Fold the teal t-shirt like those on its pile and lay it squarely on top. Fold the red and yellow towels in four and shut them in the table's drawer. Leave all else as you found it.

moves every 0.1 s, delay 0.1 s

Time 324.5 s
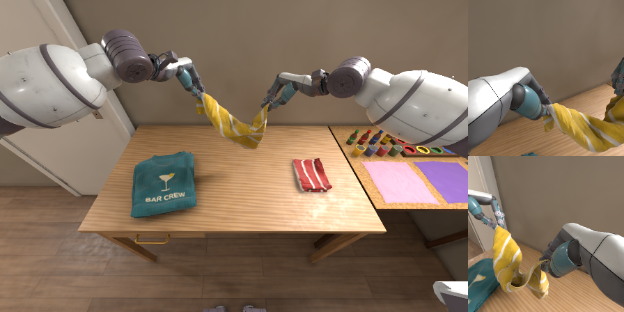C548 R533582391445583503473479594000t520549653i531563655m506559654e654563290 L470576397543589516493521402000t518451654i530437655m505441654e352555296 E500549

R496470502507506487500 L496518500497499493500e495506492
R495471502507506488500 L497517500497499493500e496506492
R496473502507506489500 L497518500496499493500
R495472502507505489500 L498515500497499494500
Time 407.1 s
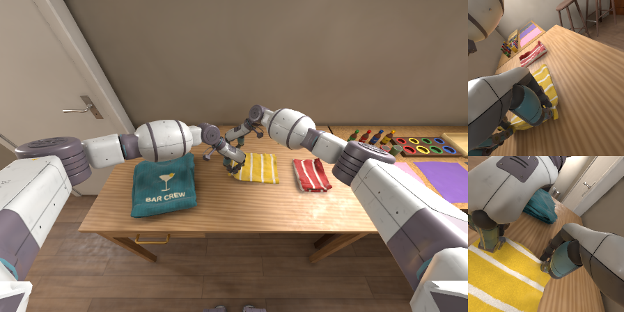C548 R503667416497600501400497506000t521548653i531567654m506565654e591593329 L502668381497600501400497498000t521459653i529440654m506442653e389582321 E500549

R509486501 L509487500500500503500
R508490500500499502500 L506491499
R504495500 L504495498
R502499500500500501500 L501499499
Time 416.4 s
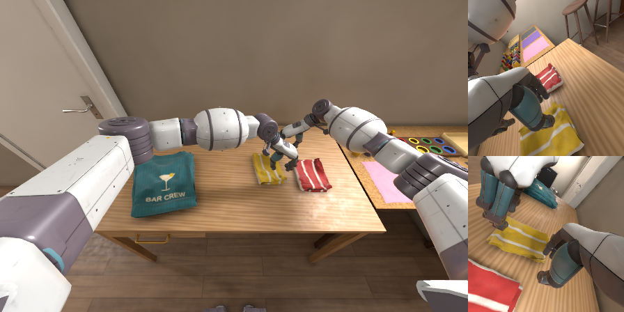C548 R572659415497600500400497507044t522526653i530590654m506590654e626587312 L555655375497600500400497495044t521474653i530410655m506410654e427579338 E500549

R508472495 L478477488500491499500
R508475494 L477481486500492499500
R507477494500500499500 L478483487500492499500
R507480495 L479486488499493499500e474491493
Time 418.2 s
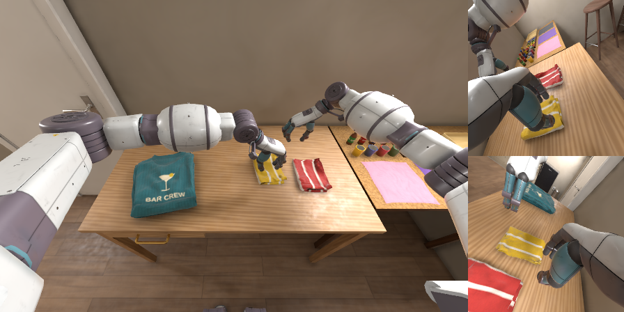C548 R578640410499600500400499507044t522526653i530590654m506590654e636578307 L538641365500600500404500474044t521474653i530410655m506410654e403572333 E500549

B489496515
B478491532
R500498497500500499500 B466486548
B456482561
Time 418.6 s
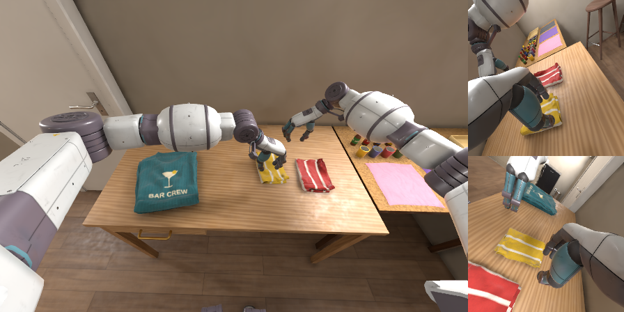C548 R578641410499600500400499507044t522525653i530590654m506590654e636578305 L538641365500600500404500474044t521474653i530410655m506410654e403572331 E500549

B450479569
B448478573
B449478573
B453479568
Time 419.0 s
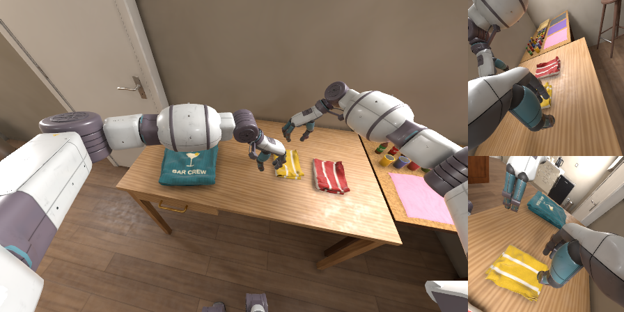C548 R579640410500600500400500507044t522525653i530590654m506590654e636578308 L539640365500600500404500474044t521474653i530410655m506410654e404572334 E500549

B460482558
B469487544
B480492528
B492497512
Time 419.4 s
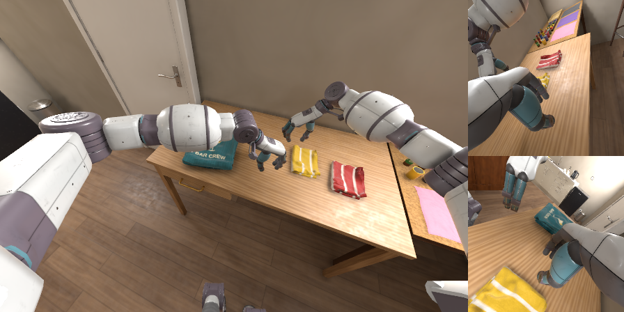C548 R578640411500600500400500507044t522525653i530590654m506590654e636578308 L538640366500600501404501474044t521474653i530410655m506410654e403572334 E500549

hold
hold
hold
hold
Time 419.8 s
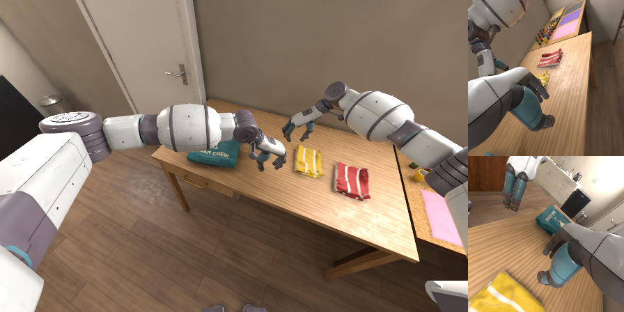C548 R579641410500600500400500507044t522525653i530590654m506590654e636578307 L538641365500600500404500474044t521474653i530410655m506410654e403572333 E500549

hold
hold
hold
hold
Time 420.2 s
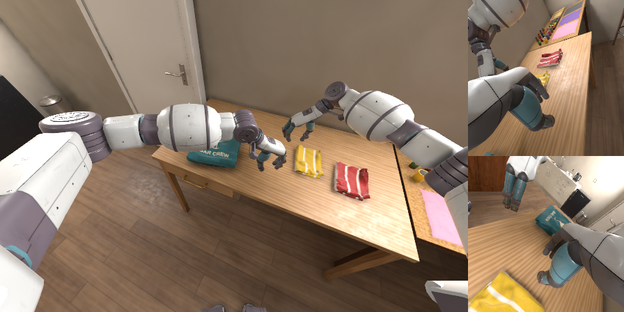C548 R578640410500600500400500507044t522525653i530590654m506590654e636578308 L538640365500600500404500474044t521474653i530410655m506410654e403572333 E500549

hold
R500500500 L499500499t500499500i500501500m500501500
L492499494501498498500
L483500489502495496500
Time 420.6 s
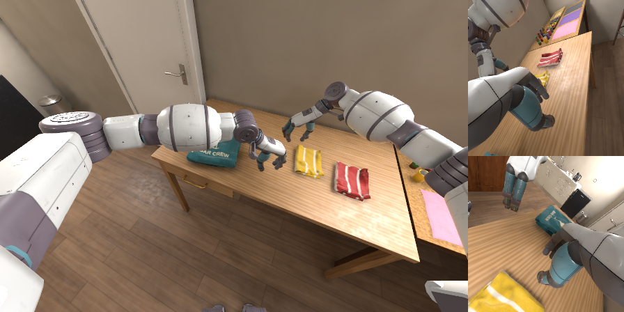C548 R578640410500600500400500507044t522525653i530590654m506590654e636578307 L538641365500600500404500474044t521474653i530410655m506410654e403572333 E500549

L476501486503493494500
L473502485504493493500
L471503484504493492500
L470504483504492492500
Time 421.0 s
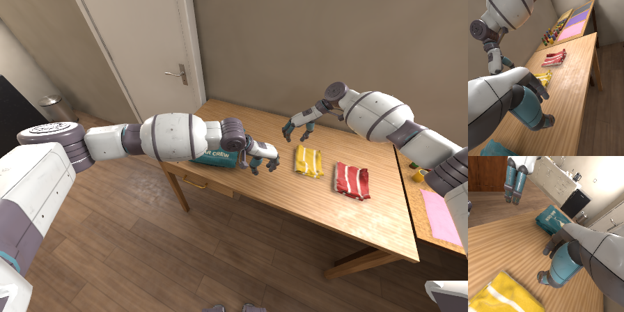C548 R578640410500600500400500507044t522525653i530590654m506590654e636578307 L530641360507600505406508466042t521473653i530411655m506411654e391576325 E500549

L468506482505491492500
L466507482505490491500
L464509482505490490500
L462510484506489490500e460522443
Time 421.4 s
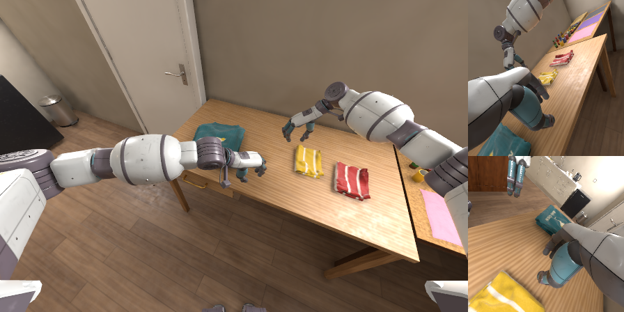C548 R578641410500600500400500507044t522525653i530590654m506590654e636578307 L518643354518597513413522456042t521473653i530411655m506411654e374585309 E500549

L461512486506489489500
L462512488506489489500e466519438
L465513491506489490500e473517442
L469512495505490491500e480517446
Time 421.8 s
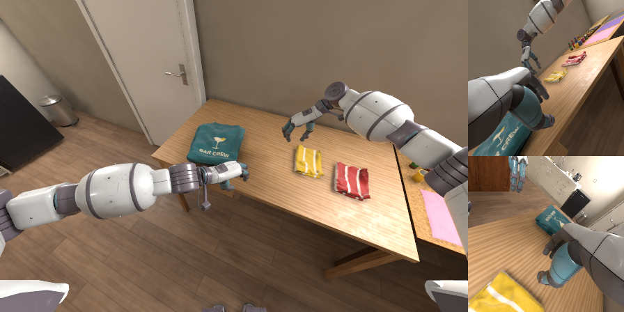C548 R578640410500600500400500507044t522525653i530590654m506590654e636578307 L503647348529592524425538445042t521473653i530411655m506411654e359593284 E500549

L472511498505491492500e486518448
L473512500506493493500e490518450
L474512501507494494500e493518452
L475512502507495494500e497519453
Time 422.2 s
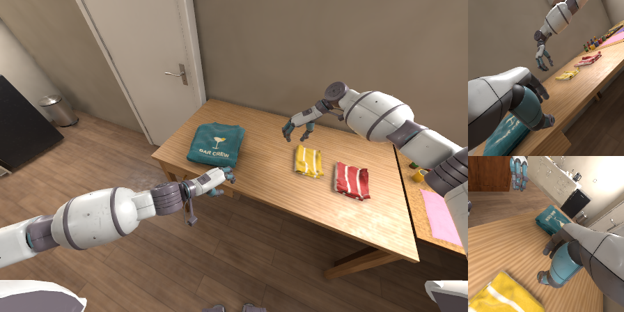C548 R578641410500600500400500507044t522525653i530590654m506590654e636578307 L491651347536586535438550440042t521473653i530411655m506411654e352600264 E500549

L476514502507495494500e501522452
L477515503507495495500
L477515502507495495500
L477514503507495495500
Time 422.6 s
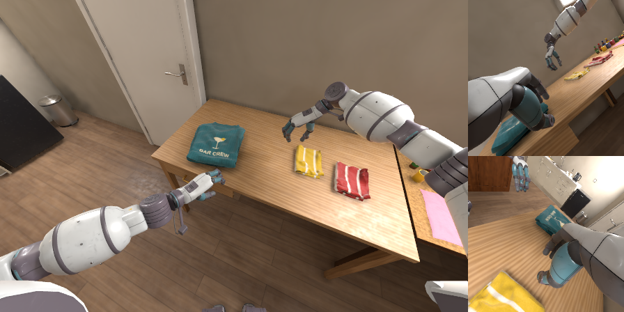C548 R578640410500600500400500507044t522525653i530590654m506590654e636578307 L481655348540579545446561442042t521473653i530411655m506411654e352607245 E500549

L476516503507495495500
L475519503507495495500
L474520503507495495500
L471523504509494494500
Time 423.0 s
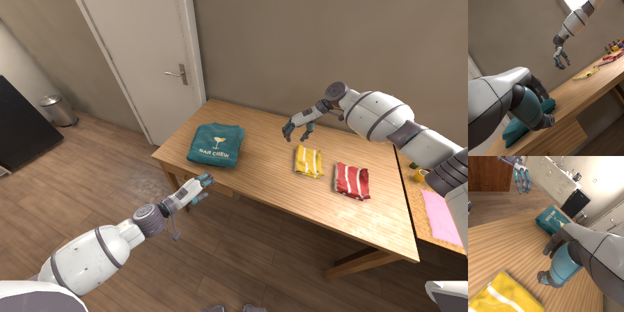C548 R578640410500600500400500507044t522525653i530590654m506590654e636578307 L471661349543572555454570445042t521473653i530411655m506411654e360620223 E500549

L466527505510493493500e563543444
L464533505511492492500e569541453
L464532507512492491500e569537468
L468534506511492491500e567533481
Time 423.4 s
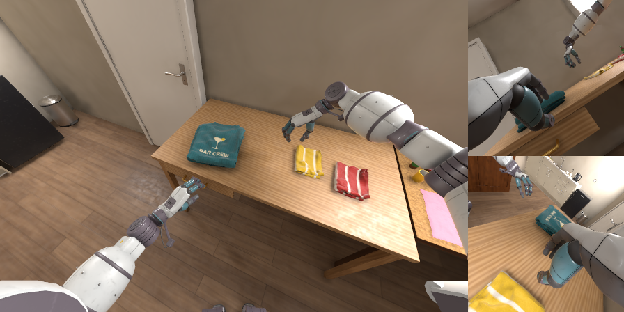C548 R578640410500600500400500507044t522525653i530590654m506590654e636578307 L458671351544559567465580452042t521473653i530411655m506411654e383636201 E500549

L471532506511492492500
L477530508510493493500
L481529511508495494500
L485526517507496496500
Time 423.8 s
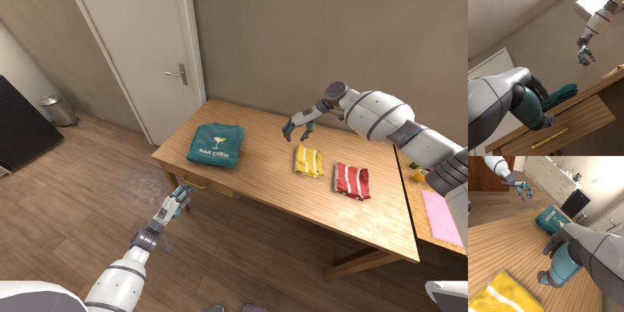C548 R578640410500600500400500507044t522525653i530590654m506590654e636578307 L445683353543543579479590462042t521473653i530411655m506411654e407647197 E500549

L488525521506496497500
L492524523506497498500
L494523523505497498500
L495520523504498498500
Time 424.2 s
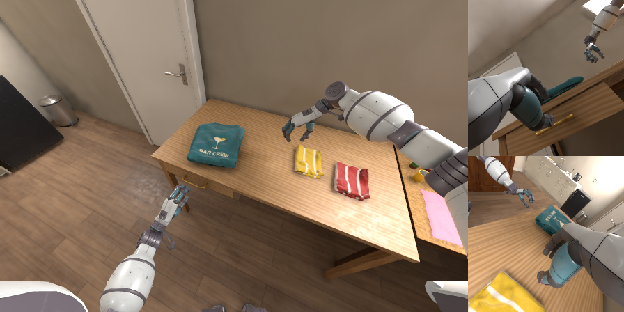C548 R578640410500600500400500507044t522525653i530590654m506590654e636578307 L440694360541533585485595471042t521473653i530411655m506411654e417653208 E500549

L496519520503498498500
L497515515503498499500
L498508508
hold
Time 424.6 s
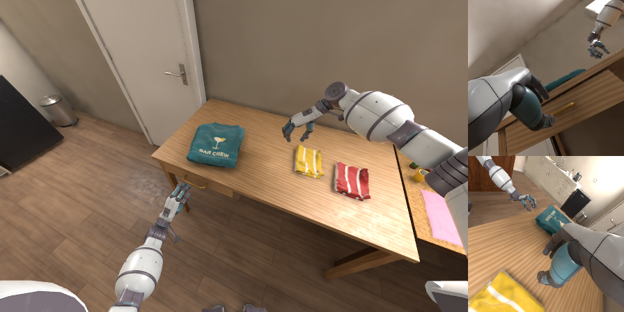C548 R578640410500600500400500507044t522525653i530590654m506590654e636578307 L438701368540526588489597476042t521473653i530411655m506411654e422656222 E500549

hold
L501500499
hold
R500500500
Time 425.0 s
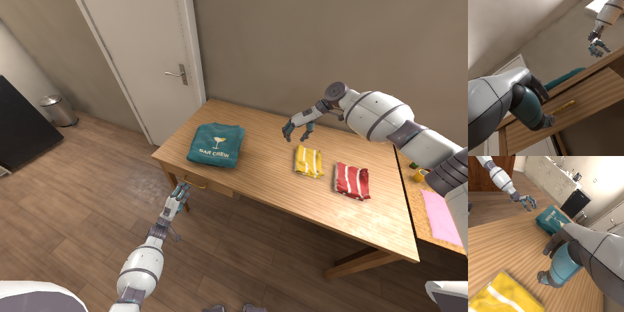C548 R578640410500600500400500507044t522525653i530590654m506590654e636578307 L438701369539526588489597477042t521473653i530411655m506411654e422656223 E500549

L500501500
hold
hold
hold
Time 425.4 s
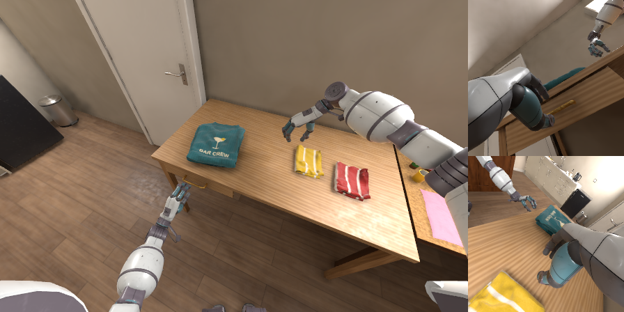C548 R578640410500600500400500507044t522525653i530590654m506590654e636578307 L438702369539526588489597476042t521473653i530411655m506411654e422656223 E500549

L502501504
L504502509
L506503514
L507503516
L508503517
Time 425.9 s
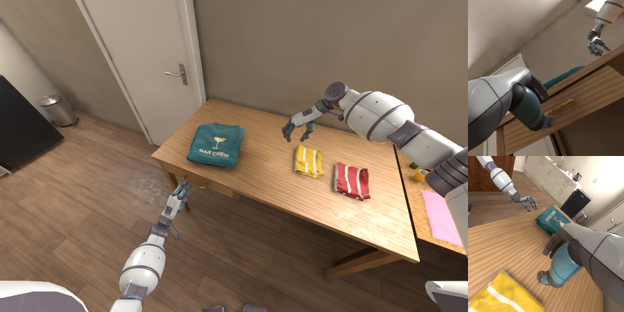C548 R578640410500600500400500507044t522525653i530590654m506590654e636578307 L439702372539526588489597477042t521473653i530411655m506411654e423656226 E500549

L508503518
L508503518
L508504517
L507503514
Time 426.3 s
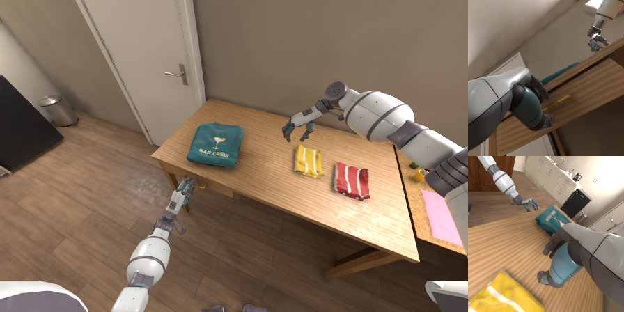C548 R578640410500600500400500507044t522525653i530590654m506590654e636578307 L442704379539526588489597477042t521473653i530411655m506411654e425657234 E500549

L505502511
L503501506
hold
Lm500498501
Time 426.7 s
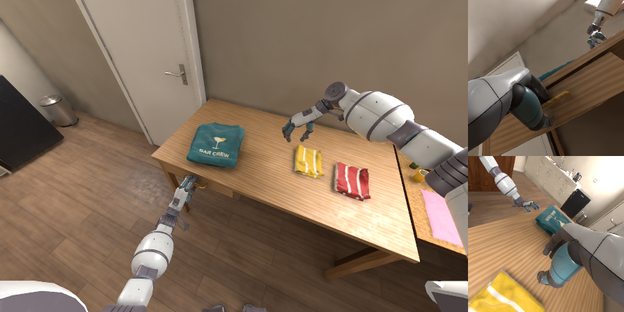C548 R578640410500600500400500507044t522525653i530590654m506590654e636578307 L444705383539526588489597477041t521473653i530411655m506412654e427656239 E500549

hold
Lt500498500i500502500m500500501
Lt500495500i500505500m500504500
Lt500495500i500505500m500505500
Lt500495500i500505500m500505500
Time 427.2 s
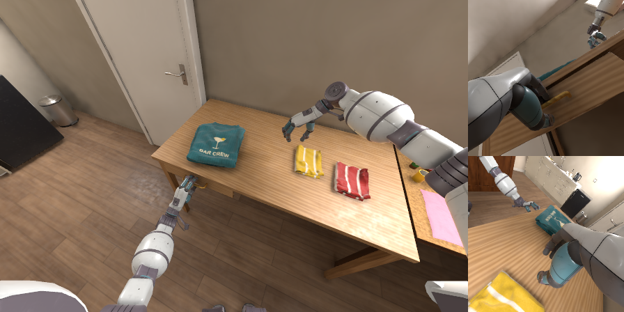C548 R578640410500600500400500507044t522525653i530590654m506590654e636578307 L444705384539525588489597477038t522472653i529413655m506414655e427656239 E500549

Lt500495500i500505500m500505500
Lt500496500i500505500m500505500
Lt500496500i500505500m500505500
Lt500495500i500505500m500505500
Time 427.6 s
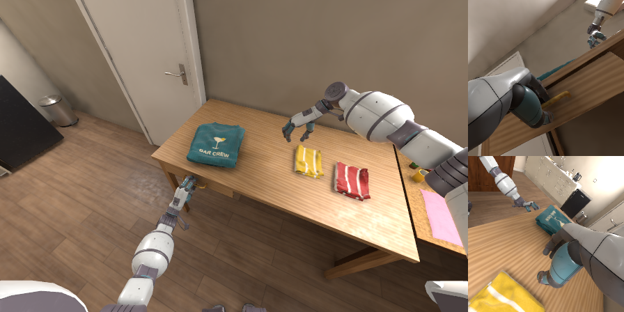C548 R578640410500600500400500507044t522525653i530590654m506590654e636578307 L444705384539526588489597477027t522466653i529419655m506419655e427656239 E500549

Li500505500m500505500
Lt500495500i500505500m500505500
Lt499495500i500505500m500505500
Lt499495500i500505500m500505500
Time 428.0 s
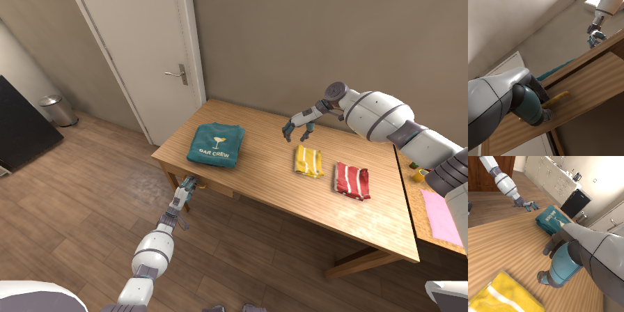C548 R578640410500600500400500507044t522525653i530590654m506590654e636578307 L445705384539526588489597476014t522460653i529426655m506426655e427656239 E500549

Lt500495500i500506500m500505500
Lt500495500i500506500m500506500
Lt500495500i500506500
Lt500499499i500502499m500501499
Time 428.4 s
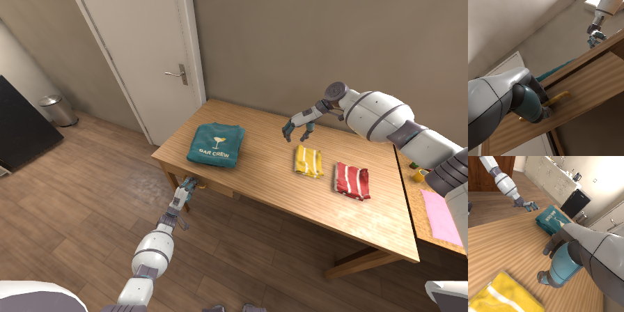C548 R578640410500600500400500507044t522525653i530590654m506590654e636578307 L444705384539526588489597476003t521455654i529431655m506432655e427656239 E500549

Lt501492497i500504497m500501498
Lt502482493i500509495m500504497
Lt503473489i500515493m500507496
Lt503472488i499515493m500507496
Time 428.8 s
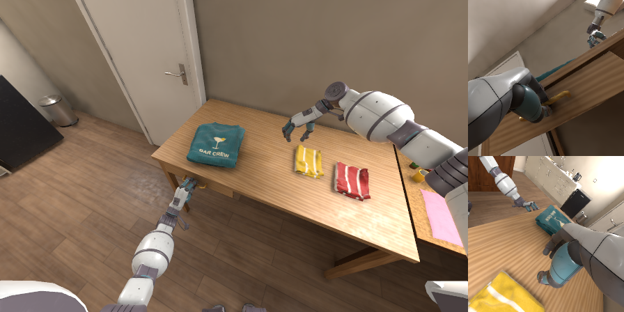C548 R578640410500600500400500507044t522525653i530590654m506590654e636578307 L444705384539526588489597476000t522453653i529436653m506435653e427656239 E500549

Lm500504498
hold
hold
Li502515494
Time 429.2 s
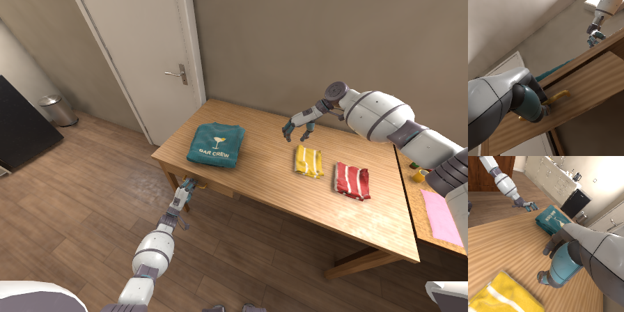C548 R578640410500600500400500507044t522525653i530590654m506590654e636578307 L445705384539526588489597476000t520450652i527438652m506440651e427656239 E500549

hold
Lm501503499
Li499515493
hold
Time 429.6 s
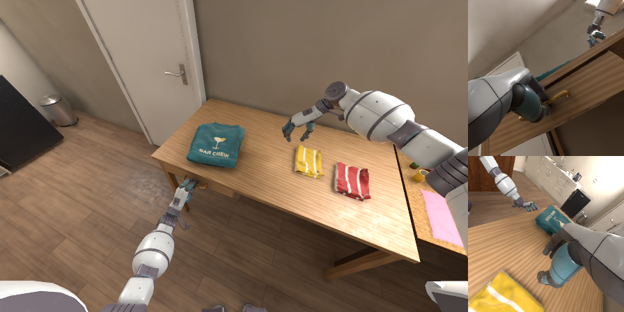C548 R578640410500600500400500507044t522525653i530590654m506590654e636578307 L445705384539526588489597477000t521451652i530439653m506441651e427656240 E500549

hold
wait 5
L498498496
L496498492
L494498487t504472488
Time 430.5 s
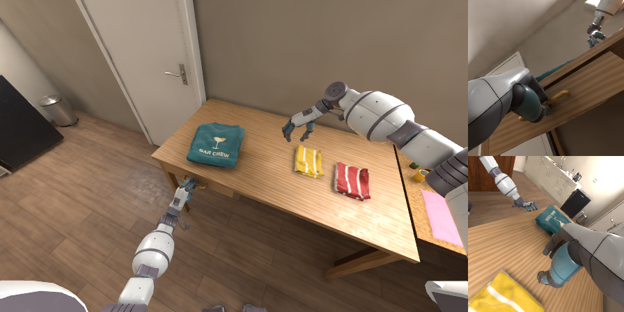C548 R578640410500600500400500507044t522525653i530590654m506590654e636578307 L445705383539526588489597477000t521451652i528438653m507441651e427656239 E500549

L492498482
L490498479
L490497478m500503498
L491497480
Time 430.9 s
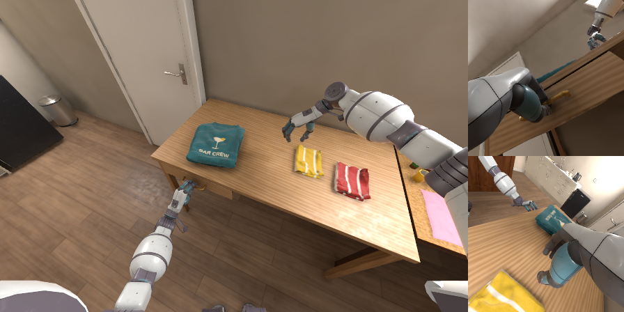C548 R578641410500600500400500507044t522525653i530590654m506590654e636578306 L443705380539526588489597477000t521451652i528438653m507441651e426656235 E500549

L492498483e498500484
L494498488
hold
hold
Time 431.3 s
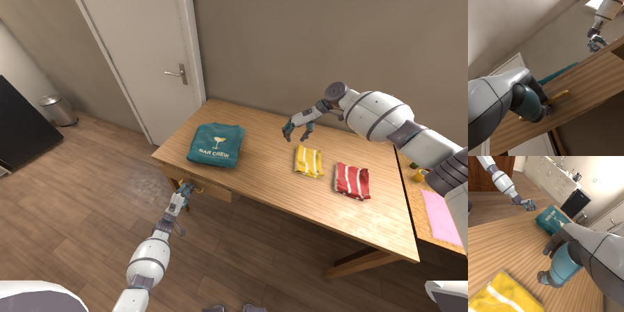C548 R578641410500600500400500507044t522525653i530590654m506590654e636578307 L441705376539526588489597477000t521451652i528438653m507441651e426657232 E500549

L496497493
L496497492
L494497488
L492497484
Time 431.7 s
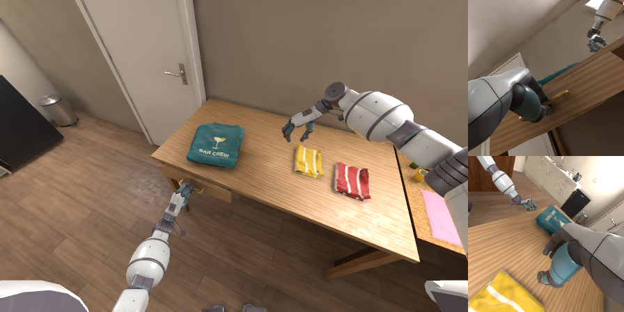C548 R578641410500600500400500507044t522525653i530590654m506590654e636578307 L441705376539526588489597477000t521451652i528438653m507441651e425657231 E500549

L490498480
L489498477
L488498475
L488498474
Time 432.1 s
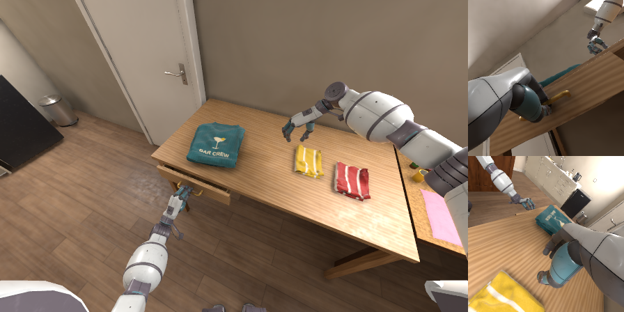C548 R578641410500600500400500507044t522525653i530590654m506590654e636578307 L439705371539526588489597477000t521451652i528438653m507441651e424657227 E500549

L487498473
L486498471
L486498469
L485498469
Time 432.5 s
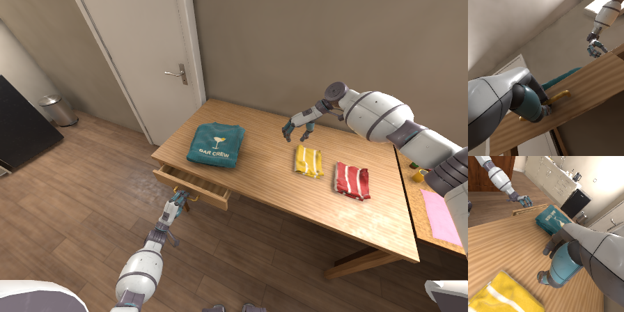C548 R578641410500600500400500507044t522525653i530590654m506590654e636578307 L435705363539526588489597477000t521451652i528438653m507441651e422656220 E500549

L485498468
L485498468
L484498467
L484498468
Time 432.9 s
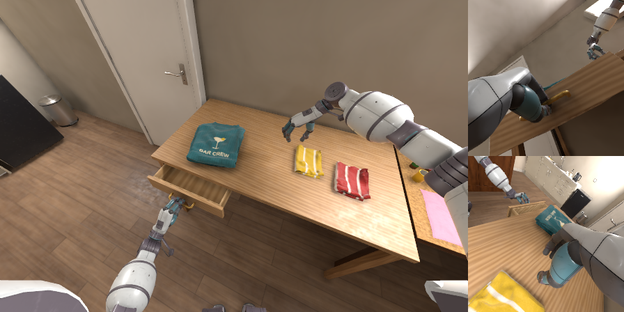C548 R578641410500600500400500507044t522525653i530590654m506590654e636578307 L431705353539526588489597477000t521451652i528438653m507441651e419654211 E500549

L485498468
L485498469
L485498469
L485498470
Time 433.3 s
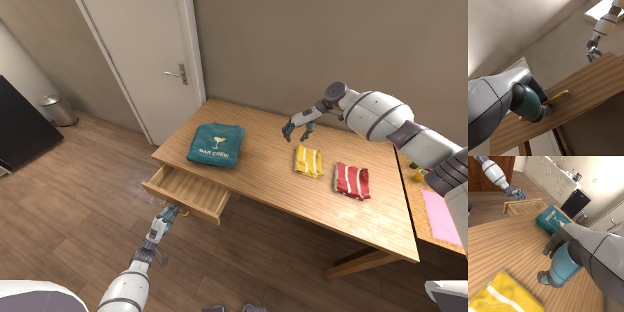C548 R578641410500600500400500507044t522525653i530590654m506590654e636578307 L427705345539526588489597477000t521451652i528438653m507441651e417652203 E500549

L486498471e496494478
L487498473
L488498475
L488498477
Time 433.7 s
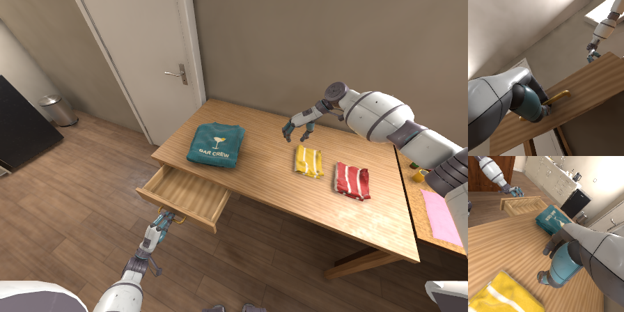C548 R578641410500600500400500507044t522525653i530590654m506590654e636578306 L423705334539526588489597477000t521451652i528438653m507441651e416651196 E500549

L489498479
L490498481
L492498485
hold
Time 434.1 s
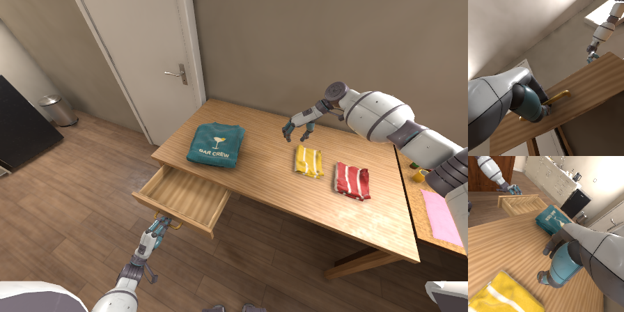C548 R578641410500600500400500507044t522525653i530590654m506590654e636578306 L420705329539526588489597477000t521451652i528438653m507441651e415649192 E500549

hold
hold
R502502499500501500500t500503500i500498500m500497500 L494498489
R505505499500502500500i500499500m500499500 L493498486
R508509499500503500500t501512498i500493499m500496499 L491498483
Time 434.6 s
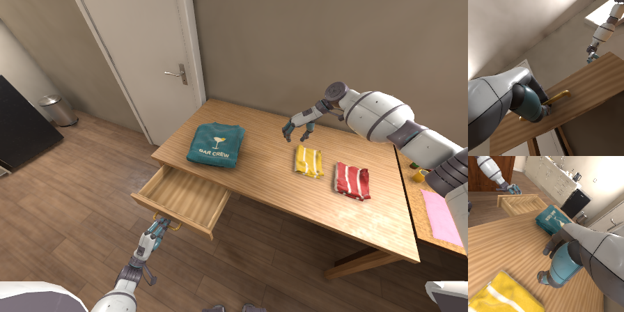C548 R579641410500600500400500507044t522526653i530590654m506590654e636578306 L420705327539526588489597477000t521451652i528438653m507441651e415649191 E500549

R508508500501503500500t500501500i500499500m500499500 L491498484
R506506499t500504500i500497500m500498500 L493498487
Rt500510498i500493499m500495499
Rt499500500i500500501m500500501
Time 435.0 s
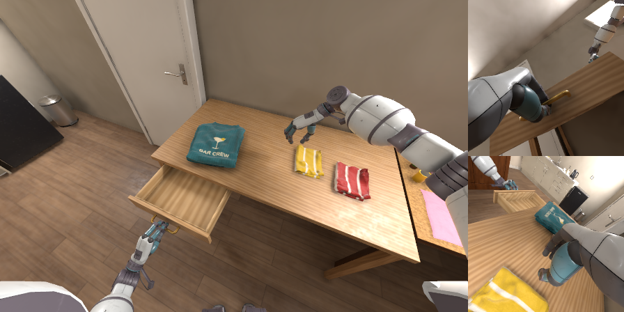C548 R582644410500600500401500511035t522531652i530586654m506587654e636580305 L418705324539526588489597477000t521451652i528438653m507441651e414648189 E500549

Rt499494501i500503501m500501501
Rt499491502m500503501
Rt500495501
hold
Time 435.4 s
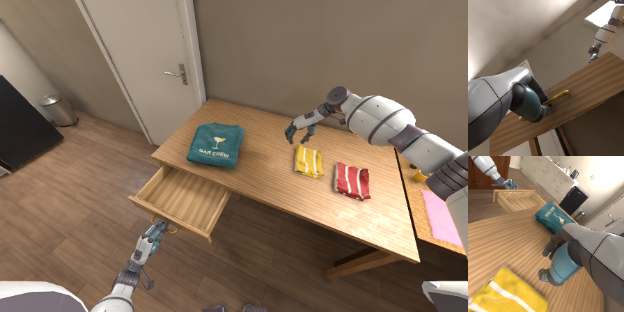C548 R582645410500600500401500511036t521530653i530586655m506587655e637580305 L418705324539526588489597477000t521451652i528438653m507441651e414648189 E500549

R499499498
hold
hold
hold
R505505499500502500500 L494498489
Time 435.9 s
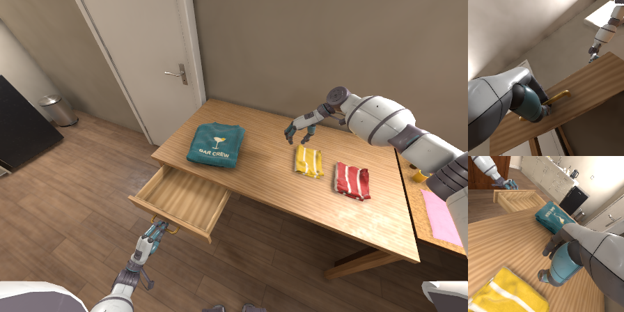C548 R581645410500600500401500511038t521529653i530587655m506587655e637580305 L418705324539526588489597477000t521451652i528438653m507441651e414648189 E500549

R509511500500504500500 L492498485
R512515500500505500500 L491498483
R511513500500504500500 L491498484
R508508499 L493498487
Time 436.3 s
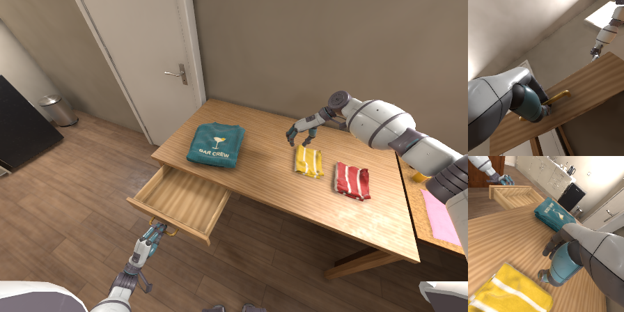C548 R585649410500600500401500516038t521529653i530587655m506587655e637581304 L417705321539526588489597477000t521451652i528438653m507441651e413647188 E500549

hold
hold
hold
R504505499500502500500 L494498489
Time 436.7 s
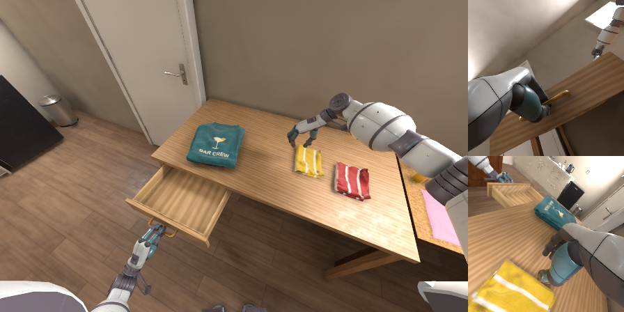C548 R587651410500600500401500517038t521529653i530587655m506587655e637582303 L416705320539526588489597477000t521451652i528438653m507441651e413647187 E500549

R509512500500504500500 L492498485
R512516500500505500500 L491498483
R511512500501504500500 L491498484
R507507500 L493498487
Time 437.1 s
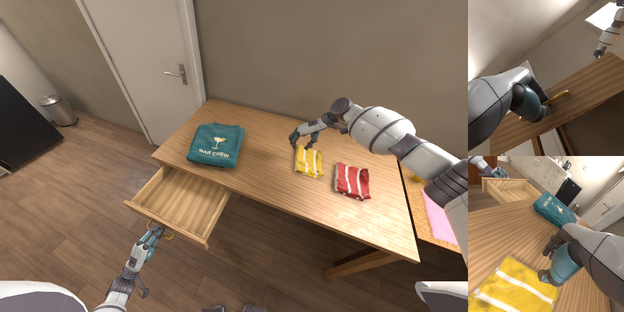C548 R589655411500600499402500521038t521529653i530587655m506587655e637584302 L415705317539526588489597477000t521451652i528438653m507441651e413646185 E500549

hold
hold
hold
R504504499500502500500 L494498489499500500500
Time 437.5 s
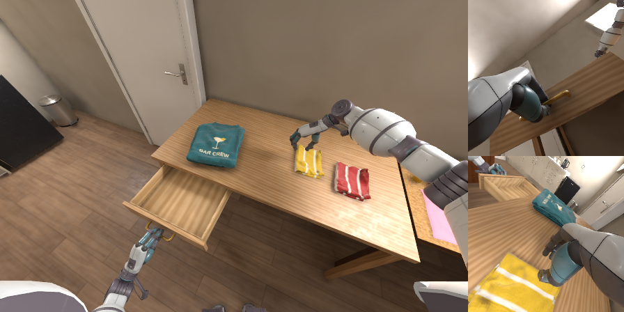C548 R591658411500600500403500523038t521529653i530587655m506587655e637585302 L415705316539525588489597477000t521451652i528438653m507441651e413645184 E500549

R507508499500503500500e501499498 L492498485
R508510499500503500500 L491499483
R507506500501502500500 L491498484
R504505499 L492498487
